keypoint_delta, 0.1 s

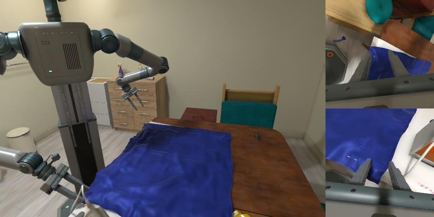R -384 651 637, 72 70 1, 1 0 -100, 53. L -213 536 1415, 47 88 2, 86 -46 20, 50. Camera 1446, -1 36 93, 100 4 0

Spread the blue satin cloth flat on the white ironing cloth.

R486468495500496511510496512 L500500500
